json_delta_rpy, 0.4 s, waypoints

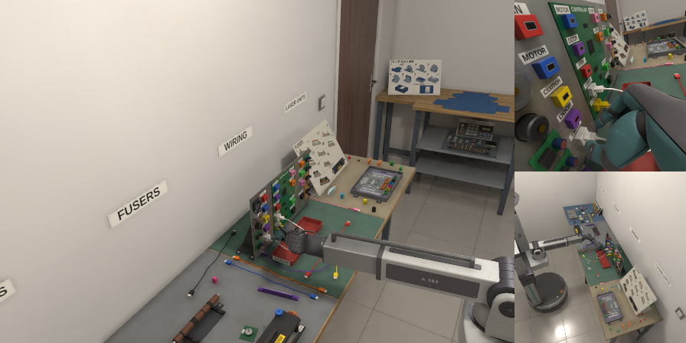R 824 -210 963, 77 -19 -61, -22 -98 2, 8, tips 15 29 122, 15 65 123, 6 37 87, -8 31 78, -18 32 70. Base. Camera 373 1015 1964, 34 -81 -47, -93 -35 -6

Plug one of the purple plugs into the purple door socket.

{"arm": {"position": {"x": 7.6, "y": 19.7, "z": -12.8}, "rotation": {"roll": 2.6, "pitch": 17.4, "yaw": 0.9}, "grip": 0.09, "thumb": {"thumb_x": 0.0, "thumb_y": 0.4, "thumb_z": 0.3}, "index": {"index_x": -0.3, "index_y": 1.1, "index_z": 0.3}, "middle": {"middle_x": 0.0, "middle_y": 0.4, "middle_z": 0.2}, "ring": {"ring_x": 0.0, "ring_y": -0.1, "ring_z": -0.2}, "little": {"little_x": 0.7, "little_y": 0.1, "little_z": 0.2}}}
